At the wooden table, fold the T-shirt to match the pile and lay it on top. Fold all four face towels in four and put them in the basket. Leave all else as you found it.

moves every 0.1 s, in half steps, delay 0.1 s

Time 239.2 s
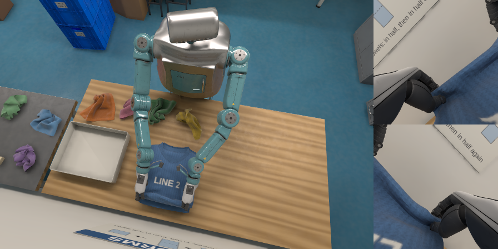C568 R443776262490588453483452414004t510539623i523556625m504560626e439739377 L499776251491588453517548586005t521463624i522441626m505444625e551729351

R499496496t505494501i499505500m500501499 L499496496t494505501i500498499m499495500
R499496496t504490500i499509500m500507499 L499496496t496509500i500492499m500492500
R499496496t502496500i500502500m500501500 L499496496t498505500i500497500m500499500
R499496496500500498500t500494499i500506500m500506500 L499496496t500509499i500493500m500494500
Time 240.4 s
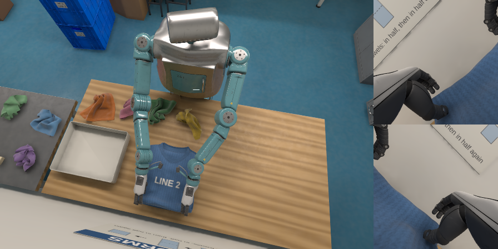C568 R443774260491588453483452414043t515518624i521576625m504576625e440736375 L499774249491588453517548586043t515482624i521424625m504424625e548728351

L500500500
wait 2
R500490500 L500490500
R502480500 L500482500
R502470500 L500470502500500502500
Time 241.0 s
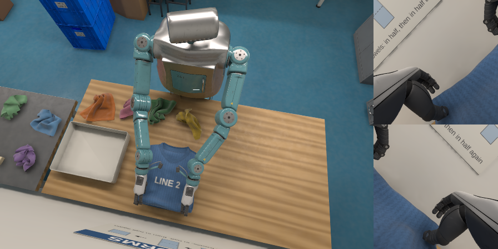C568 R443773260491588453483452414044t515517625i521577625m504577625e439736375 L499772249491588453517548586045t515483624i521423625m504423625e549728351

R500462502 L501462504
R500458502 L503458504
R501456504502500502500 L501458504
R501456506e484488499 L501456506e523476491
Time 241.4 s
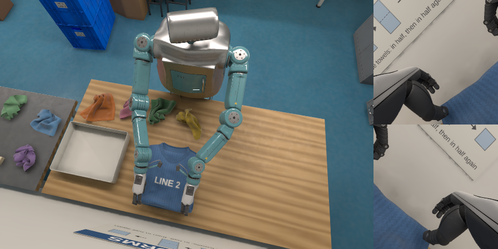C568 R444765260491588453483452414044t515517625i521577625m504577625e437736376 L499765250490588453517548586045t515483624i521423625m504423625e554725349

R500454508502500500500e480492500 L506456509502500500500e527474491
R496454519504500499500 L512456518504500499500
R492456534506500499500 L520458529506500499500
R489456549506500499500 L529452541506500499500
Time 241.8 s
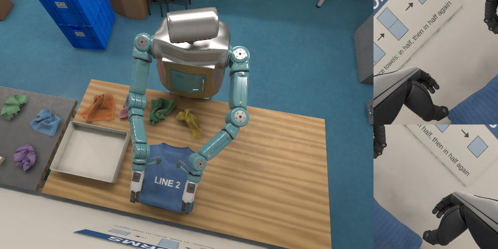C568 R443755264491589455483454413044t515517625i521577625m504577625e433735376 L501755253491589455517546587045t515483624i521423625m504423625e560721347

R484454562506500499500 L537452554506500499500
R481454577506500499500 L547454564506500499500
R480454585508500498500 L552456569508500498500
R480456584 L550458570508500498500e578478513
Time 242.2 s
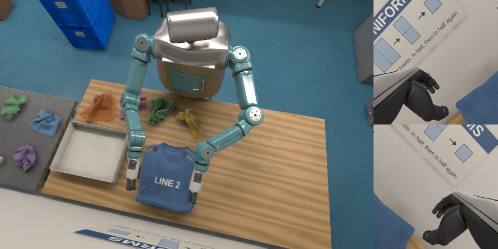C568 R440745278492591458483458411045t515517625i521577625m504577625e424740381 L509745265491590458517543589045t515483624i521423625m504423625e576719348

R481462577506500499500 L545462564506500499500e568476515
R484472562 L537472552506500499500
R488480543504502499500 L527480535
R494492522 L516490517
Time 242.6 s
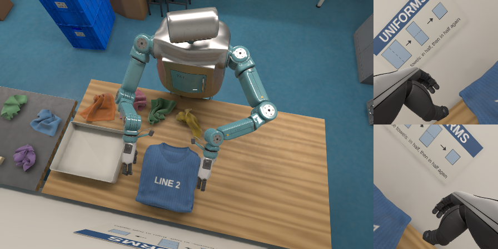C568 R436738293492592461483460410045t515517625i521577625m504577625e415743387 L518738277492592461517540590045t515483624i521423625m504423625e591715351

R497498507502500500500 L505498505
R500500500
hold
hold
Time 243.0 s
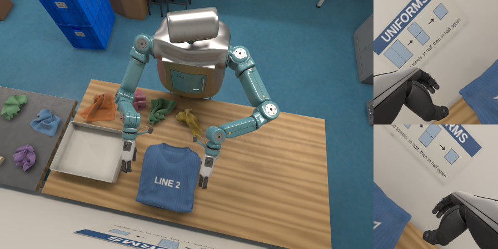C568 R436737295493592462482461410045t515517625i521577625m504577625e414744388 L519737279492592462517539590045t515483624i521423625m504423625e593714352

hold
Lt505498501i500496500m500499500
Lt529483498i501481499m500487502
Lt549462486i503460492m500461500
Lt549442468i505443475m500439488
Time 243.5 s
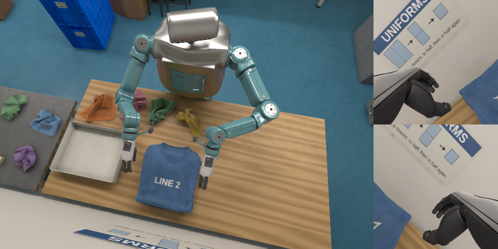C568 R436737295493592462482461409045t515517625i521577625m504577625e414743388 L519737279492592462517539590047t531476625i521412625m504416627e593714352

Lt522433456i505453473m501440477
Lt493444460i503476483m501461477
Lt483467476i501491491
Lt489488493i500496496m500494493
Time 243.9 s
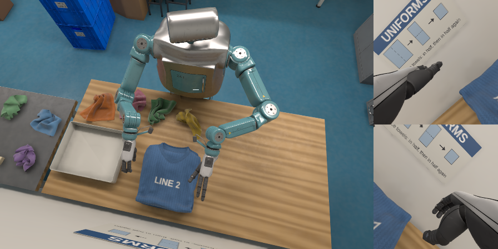C568 R436737295493592462482461410045t515517625i521577625m504577625e414743388 L519737279492592462517539590033t565404579i527360601m504350606e593714352

Lt494497499
Rt505502500i500504500m500501500 Lt497499501
Rt530517498i501519499m500513502 Lt497498499
Rt549539485i503542491m500539500 Lt499499499
